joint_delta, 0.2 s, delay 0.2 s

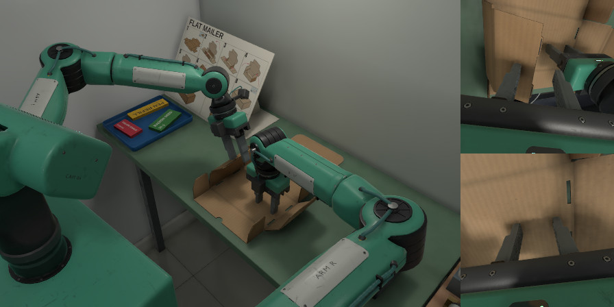R joints 93 14 -102 87 -87 79 -101, 594 14 15, 1 0 -100, -11 -99 0, 44. L joints 105 39 -106 95 119 -66 43, 606 121 120, -5 -40 -91, -10 -91 41, 47. Torso joints 517. Base. Camera -17 -411 826, 57 51 -65, 65 -76 -3

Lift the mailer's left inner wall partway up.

R491501495499493489500500 L537504487490478432506499 T499
